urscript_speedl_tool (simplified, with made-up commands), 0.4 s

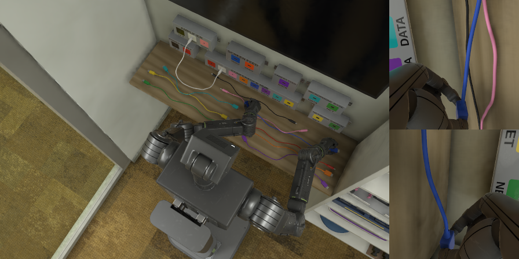R 519 1594 456, 73 66 -19, 25 -1 97, 8, tips 12 25 104, 13 53 106, 5 37 57, -8 33 51, -17 33 46. L 146 1595 693, -40 65 65, -85 0 -53, 6, tips 10 -26 104, 17 -52 106, 5 -36 59, -8 -34 53, -17 -33 48. Base. Camera 2504, -7 94 34, 100 7 0

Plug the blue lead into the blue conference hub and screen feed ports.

right: speedl(in_tool([0.017, -0.220, -0.093, -0.16, 0.01, -0.14]), a=5)
right: rq_move(255)
right: set_thumb([0.002, 0.021, -0.008])
right: set_index([0.003, -0.022, -0.010])
right: set_middle([0.000, 0.000, -0.006])
right: set_ring([0.000, 0.002, -0.005])
right: set_little([-0.002, 0.002, -0.006])
left: speedl(in_tool([0.020, 0.217, -0.097, 0.08, 0.01, 0.07]), a=5)
left: rq_move(255)
left: set_thumb([0.005, 0.000, 0.001])
left: set_index([0.000, 0.000, 0.000])
left: set_middle([0.000, 0.000, -0.007])
left: set_ring([-0.001, 0.000, -0.003])
left: set_little([0.000, -0.001, -0.007])
set_base([0.000, 0.000, 0.000])
